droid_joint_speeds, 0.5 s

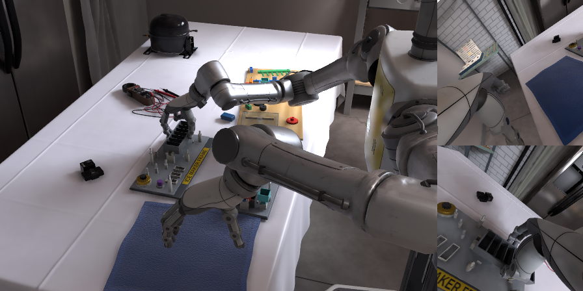R joints 31 42 -33 113 23 -88 56, 654 -278 70, 1 -2 -100, 99 -16 1, 47, tips 13 19 134, 25 81 135, 7 82 135, -11 47 60. L joints 64 110 -59 131 -99 55 -131, 454 358 256, 0 0 -100, -100 0 0, 104, tips 9 10 133, 25 -112 135, 6 -113 135, -11 -113 131. Torso joints 661. Base. Camera 327 1006 875, 13 -83 -54, -99 -15 -1

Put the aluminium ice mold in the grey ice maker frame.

[-0.10, -0.01, -0.02, 0.01, -0.19, 0.16, 0.04, 0.69, 0.000, 0.000, 0.000, 0.000, 0.000, 0.000, 0.000, 0.000, 0.000, 0.000, 0.000, 0.000, 0.00, 0.00, 0.00, 0.00, 0.00, 0.00, 0.00, 0.00, 0.000, 0.000, 0.000, 0.000, 0.000, 0.000, 0.000, 0.000, 0.000, 0.000, 0.000, 0.000, 0.000, 0.000, 0.000, 0.000]
